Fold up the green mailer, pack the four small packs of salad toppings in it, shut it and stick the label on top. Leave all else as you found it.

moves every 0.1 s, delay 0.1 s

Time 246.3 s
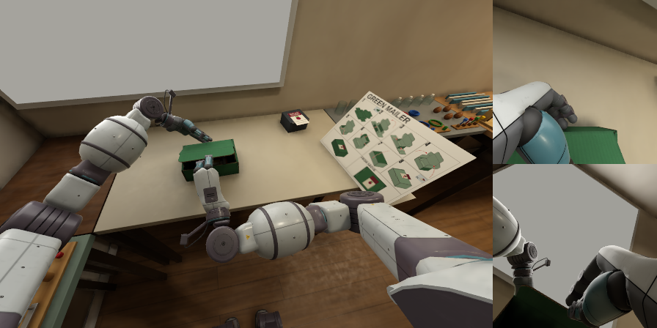C550 R463608337480537591492407537000t519552653i530566655m505564655e589623304 L453627393584545471514429431080t521492653i530392655m506392654e375601281 E490550

hold
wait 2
R498499507
R497499514
R497501515
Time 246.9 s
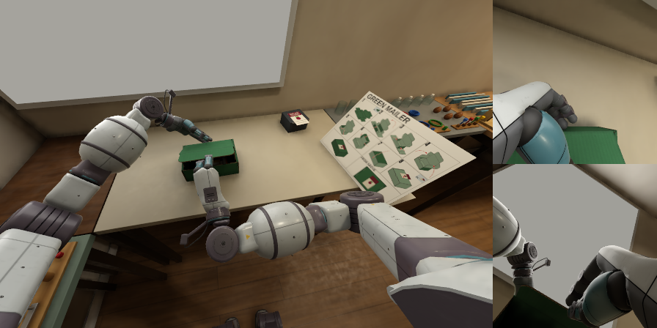C550 R463608338480537591492407536000t519552653i530566655m505564655e589623305 L453627393584545471514429431080t521492653i530392655m506392654e375601281 E490550

R498503511
R498503508
R498503507e499497504
hold
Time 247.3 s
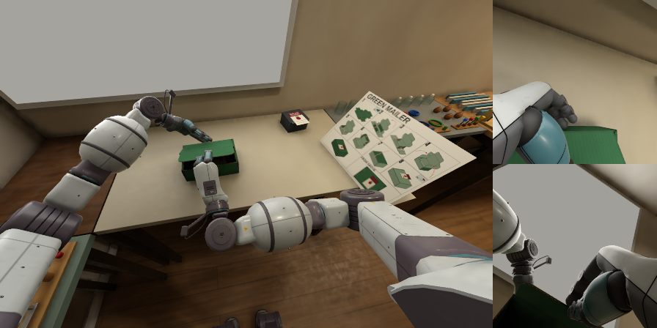C550 R462608343480537591492407536000t519552653i530566655m506563654e589622306 L453627393584545471514429431080t521492653i530392655m506392654e375601281 E490550

hold
R500501502 Lm499502500
hold
Lm499503500
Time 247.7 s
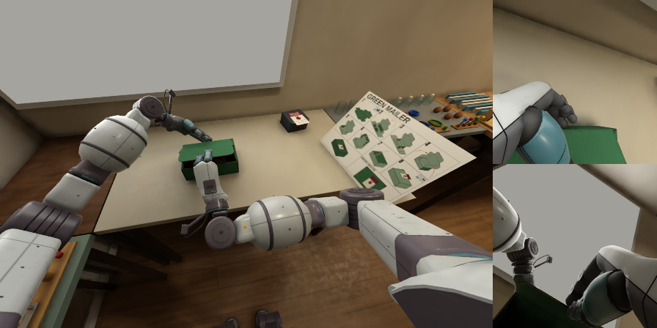C550 R462609344480537591492407536000t519552653i530566655m506563654e589621306 L453627393584545471514429431081t521492653i530392655m506390654e375601281 E490550

R499504505498500499500
R498509510496500499500 Lm499503500
R498515512
R498520511 Lm499504500
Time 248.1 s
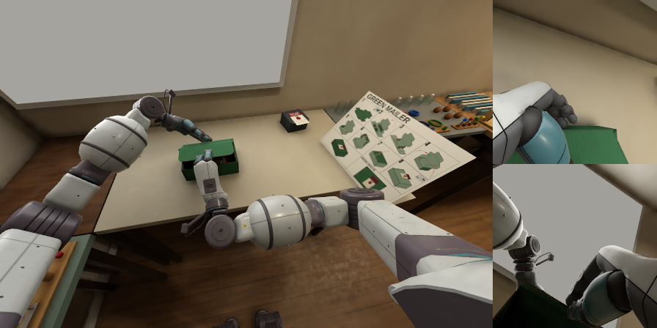C550 R462610346481540590492408539000t520552653i530566655m506563654e589621306 L453627393584545471514429431081t521492653i530392655m506390654e375601281 E490550

R498522512e500501499
R497522514e499500501 Lm499504500
R496519518499500500500e498499502
R496516521497500499500e497498503 Lt499501500m499505500
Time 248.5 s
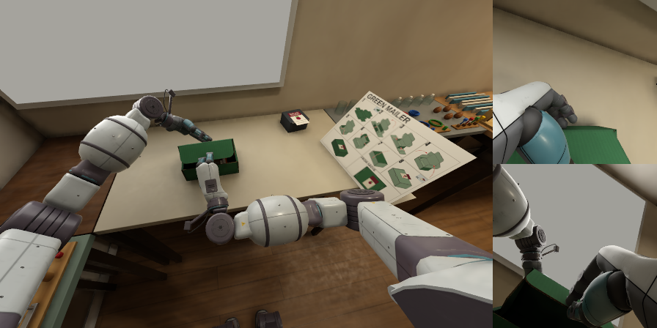C550 R461619350481540589492409540000t520552653i530566655m506562654e589622306 L453626393584545471514429431081t522492653i530392655m506390655e375601281 E490550

R495512524496500499500m500502501e497496505
R495511525495500499500e497495506
R497507518496500499500
Lt498500500
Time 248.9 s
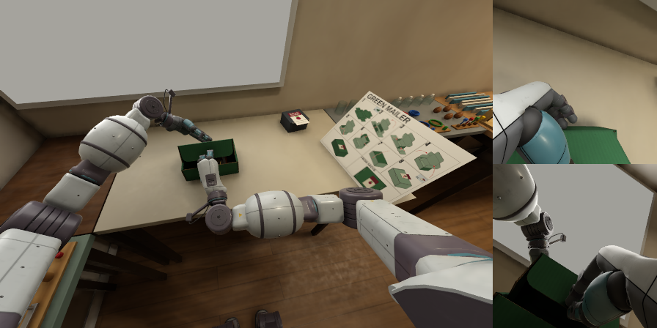C550 R459625359481545587491411544000t520552653i530565654m506564655e587621307 L453627393584545471514429431081t522493653i530392655m505391655e375601281 E490550

R500502501 Lt499500500m500504499
hold
Lt500499500
hold
